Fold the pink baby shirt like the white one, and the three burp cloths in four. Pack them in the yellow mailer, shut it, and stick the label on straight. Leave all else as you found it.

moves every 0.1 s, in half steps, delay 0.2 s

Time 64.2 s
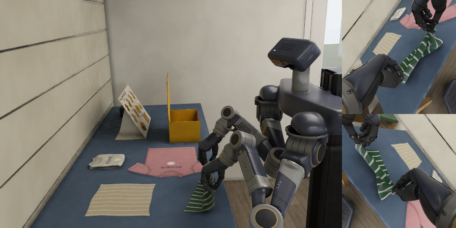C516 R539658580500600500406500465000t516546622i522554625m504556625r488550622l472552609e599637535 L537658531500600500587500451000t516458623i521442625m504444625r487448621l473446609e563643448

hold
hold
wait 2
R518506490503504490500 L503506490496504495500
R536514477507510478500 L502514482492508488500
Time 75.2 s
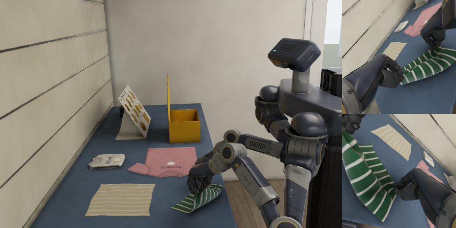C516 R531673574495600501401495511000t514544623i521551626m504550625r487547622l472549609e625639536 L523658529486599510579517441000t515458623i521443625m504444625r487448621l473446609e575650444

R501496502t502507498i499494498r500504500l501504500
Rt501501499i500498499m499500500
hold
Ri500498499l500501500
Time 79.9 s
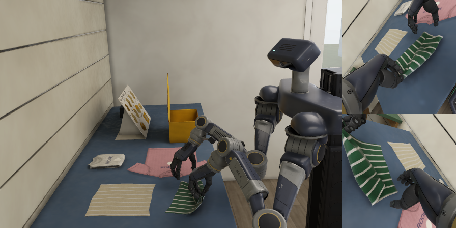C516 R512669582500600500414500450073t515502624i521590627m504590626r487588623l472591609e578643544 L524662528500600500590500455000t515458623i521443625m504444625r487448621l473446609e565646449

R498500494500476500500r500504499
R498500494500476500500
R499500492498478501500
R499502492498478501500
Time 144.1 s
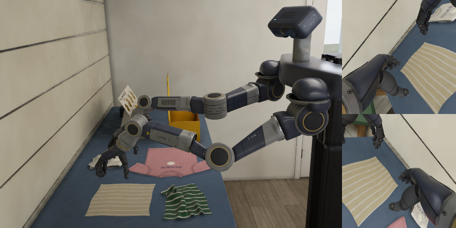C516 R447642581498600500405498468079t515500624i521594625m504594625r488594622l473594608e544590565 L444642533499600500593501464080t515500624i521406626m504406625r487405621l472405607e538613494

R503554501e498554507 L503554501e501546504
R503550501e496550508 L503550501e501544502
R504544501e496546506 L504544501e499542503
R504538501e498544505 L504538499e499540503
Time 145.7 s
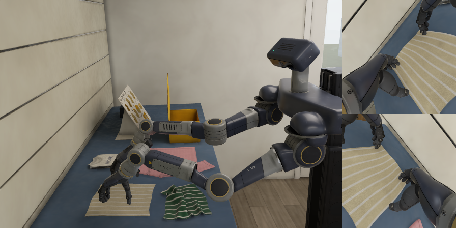C516 R446667581498600500405498468079t515500624i521594625m504594625r488594622l473594608e544614565 L443667533499600500593501464080t515500624i521406626m504406625r487405621l472405607e538637494

R495540498 L494538502
R496536499 L494536500
R498528501500502500500 L498528501
R501518497 L503518501500500500500
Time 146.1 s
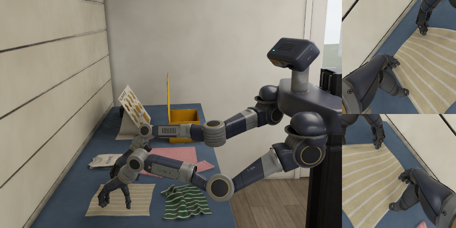C516 R445674580499600499405499468079t515500624i521594625m504594625r488594622l473594608e543618568 L442674533499600500593501464080t515500624i521406626m504406625r487405621l472405607e538638496

R504510499 L504512501
R504508499 L504508499
hold
hold
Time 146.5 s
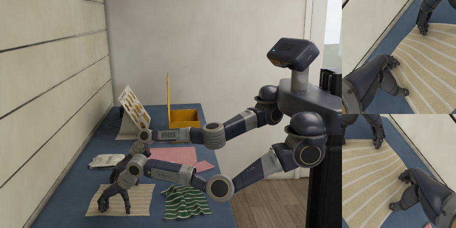C516 R445678580499600499405499469079t515500624i521594625m504594625r488594622l473594608e543620569 L442678533499600500593501464080t515501624i521406626m504406625r487405621l472405607e539639496

L502508499
hold
Rt501499501 Lt501500500
Rt501502501i500498501r500496500l500499501 Lr500503500l500502501
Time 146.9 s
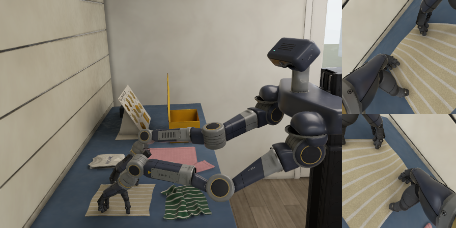C516 R445678580499600500405499469079t514499624i521594625m504594625r488594622l473594608e543620569 L442678533499600500593501464080t515501624i521406626m504406625r487405621l472405607e538639497

Rt501503500i500497500m500499500l500497501 Lt501494500i500502500m500502500r500506500l500505502
Rt501509500i500495500m500498500r500494500l500496501 Lt501488501i499505500m500503500
Rt501514500i500493500m500496500 Lt501484501i499507501m500505501
Rt501515500i500493500m500495500r500496500l500498501 Lt501485500i500507500m500505500r500503500l501503501
R501506502t501514500i500493500m500494500r500496500l500497500 Lt501487500i500505500m500505500r500503500l501503501
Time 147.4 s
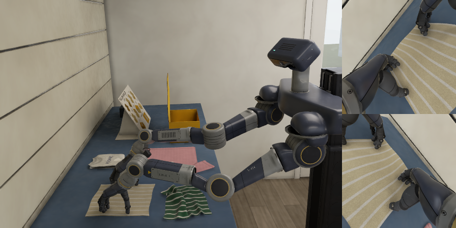C516 R445678580500600500405499468071t515504624i521589625m504593625r488589622l473589609e543620569 L442677533499600500593501464071t515495625i521410626m504409625r487411621l472409609e538638497

Ri500495500m500495500r500494500l500495500 Lt500490500i500505500m500505500r500505500l500505500
Rt500492500i500505500m500500501r500503500l500501500 Lt500493500i500504500m500506500r500506500l500506500
Rt500492500i500502500m500498500r500501500l500503500 Lt500496500r500506500l499503499
Rt500490500i500504500m500499500r500503500l500501500 Lt500498500i500501500m500502500r500503500l500502500
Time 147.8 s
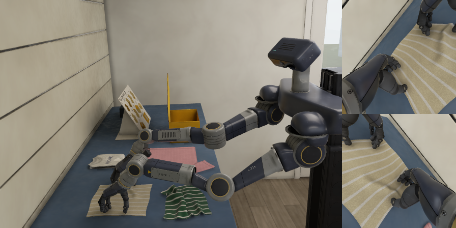C516 R445678580500600500405500468056t515514625i521583625m504587625r488584622l473586609e542620569 L442677533499600500593501464055t515486625i521417626m504415625r487416621l473416610e538638497

Rt500493500m500499500l500501500 Lt500502500i500498500m500499500r500498500l500498500
Lt500506500i500496500m500496500r500494500l500495500
Rl500501500 Lt500507500i500496500r500494500l501497500
Rt500499500i500499500r500497500l500496500 Lt500507500
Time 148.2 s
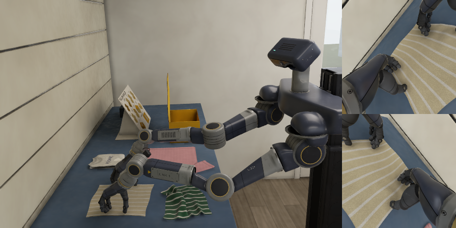C516 R445678580500600500405499468067t515504625i521587625m504586625r488587622l472590609e542620569 L442677533499600500593501464056t515487625i521416626m504416625r487417621l472414609e538638497

Rt500507500i500496500m500498500r500494500l500493500 Lt500507499l500499500
Rt501513500i500494500m500497500
Rt501515500i500494500m500496500 Lt501502500i500498499m500501500r500501500
Rt501514500i500494500m500495500r500497500l500498500 Lt501497500r500505500l500504500
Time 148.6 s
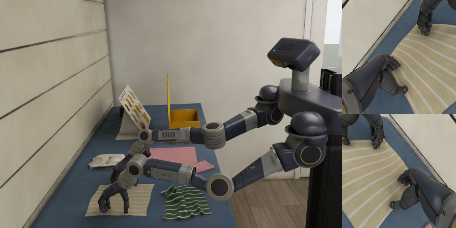C516 R445678580500600500405499469062t515507625i521583625m504585625r488582622l473583609e542620569 L442678533499600500593501464065t514493624i521414626m504413625r487413621l472412609e538638497

Rt501510499i500494500m500495500r500495500l500496500 Lt501490501i500502500m500502500
Rt500506499m500495500r500493500l500494500 Lt501485500i500506500m500504500l500504500
Ri500496500m500495500r500493500l500493500 Lt501484500i500507501m500504500r500502500
Rt500501500i500499500m500497500r500497500l500496500 Lt501486499i500506500m500505500r500503500l500502500
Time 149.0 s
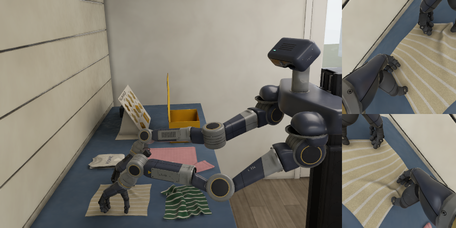C516 R445678580500600500405500468044t515519624i521576625m504579625r488577622l472579609e542620569 L442677533499600500593501464059t515489624i521415625m504415625r487418621l473416609e538638497

Rt500497500i500502500m500501500r500503500l500503500 Lt501490499i500505500m500505500r500505500l500505500
Rt500494501i500506500m500505500r500508500l500506500 Lt500495499i500504499m500505499r500506500l500506500
Rt500493501i500506500r500508500l501506500 Lt500498500m500504500r500506500l500506500
Rt500492501i500506500m500504500l500505500 Lt500500501i500502500m500503500r500505500l500505500
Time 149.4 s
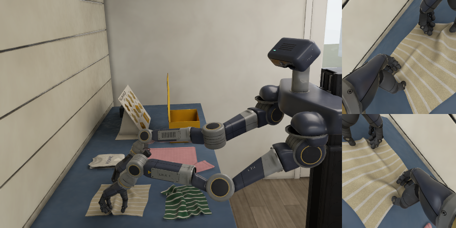C516 R445678580499600499405499468043t515519624i521576625m504577625r488575622l472577609e542620569 L442678533499600500593501464041t516477623i521421625m504420625r487421621l472420609e538638497

Rt500492500i500503500l500504500 Lt500501501
Rt500493500i500501500 Lm500502500r500502500l500502500
Rt500497500i500499500m500499500r500499500l500499500 Lr500502500l500502500
Rt500503500r500495500l500495500 Lt500502500r500501500l500501500
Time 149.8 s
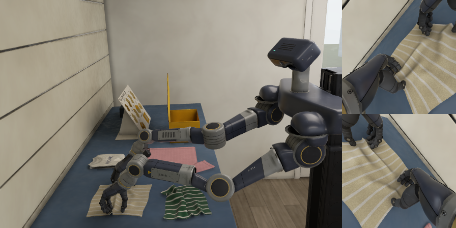C516 R445678580499600500405499468055t515512624i521582625m504582625r488582622l472584609e542620569 L442677533499600501593501464038t515477624i521423625m504424625r487427621l472426609e538639497

Rt501510500i500496500m500498500 Lt500505500i500499500m500498500r500497500l500496500
Rt501515499i500494500m500497500 Lt500508500i500498500m500496500r500493500l500492500
Rt501515499i500494500 L504508499t500509501i500497500r500492500l500492500
Rt500511498i500495499m500496499r500497500l500497500 Lt500509501
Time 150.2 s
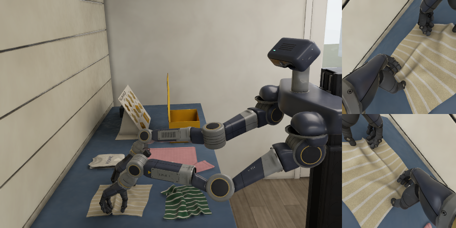C516 R445678580500600500405500469050t515515624i521580625m504581625r488578622l472580609e542620569 L442678533499600501593501464039t515478624i521423625m504424625r487427622l472424609e538639497

Rt500505500i500496500m500496500r500495500l500495500 Lt500508501i500499500
Rt499500500m500496500r500494500l500494500 Lt500508501
Rt500498501i500499500 Lt500504500i500501500r500501500
Rt500497501m500499500r500499500l500499500 Lt500497500r500506500l500506500
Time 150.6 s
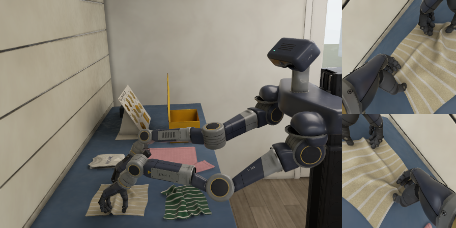C516 R445678580499600499405499469032t516528623i521574625m504576625r488573622l472575609e543620569 L441677534499600501593501464049t515485624i521421625m504421625r487420621l472418609e538638497

Rt500495501r500501500l500501500 Lt500490499i500504500m500501500
Rt500493501i500501500r500503500l500503500 Lt501485499i500506500m500503500
Rt500495501r500501500l500501500 Lt501486498i500506499
R503506501501500502500t500499500r500497500l500497500 L502508499501500502500t501489498i500506499m500504500r500502500l500502500
